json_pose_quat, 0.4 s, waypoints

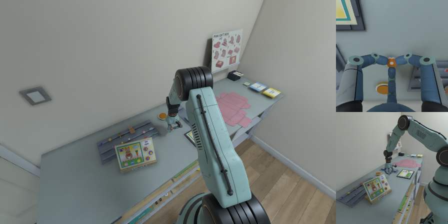R 508 -190 51, 0 0 -100, 51 86 0, 19, tips 0 -18 132, 15 8 133, -15 9 133. Base. Camera 38 164 769, 60 -41 -68, -56 -83 0
{"arm": {"position": [0.508, -0.190, 0.051], "rotation": [0.002, -0.263, -0.965, -0.001], "gripper": 0.019, "thumb": [0.000, -0.018, 0.132], "index": [0.015, 0.008, 0.133], "middle": [-0.015, 0.009, 0.133]}, "base": [0.000, 0.000, 0.000]}

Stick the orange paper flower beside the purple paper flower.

{"arm": {"position": [0.420, -0.306, 0.050], "rotation": [0.004, -0.259, -0.966, 0.003], "gripper": 0.004, "thumb": [0.000, -0.016, 0.131], "index": [0.011, 0.007, 0.131], "middle": [-0.011, 0.006, 0.130]}}
